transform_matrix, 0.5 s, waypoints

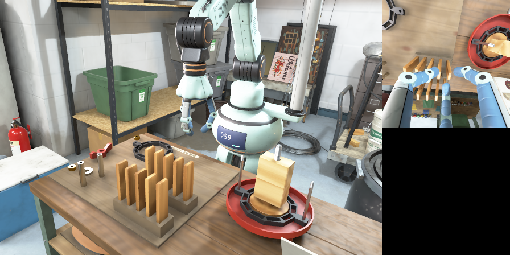R 536 112 241, 0 5 -100, 35 93 4, 33, tips 0 -25 147, 21 13 147, -21 12 147. Base. Camera 1120 529 549, -74 -54 -39, -60 80 4
matrix: -0.935 0.354 -0.005 0.536 0.353 0.934 0.046 0.112 0.021 0.042 -0.999 0.241; gripper: 0.033; thumb: 0.000 -0.025 0.147; index: 0.021 0.013 0.147; middle: -0.021 0.012 0.147
base: 0.000 0.000 0.000

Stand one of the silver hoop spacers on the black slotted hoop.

matrix: -0.789 0.614 -0.008 0.599 0.614 0.789 0.015 -0.079 0.015 0.007 -1.000 0.196; gripper: 0.034; index: 0.022 0.013 0.147
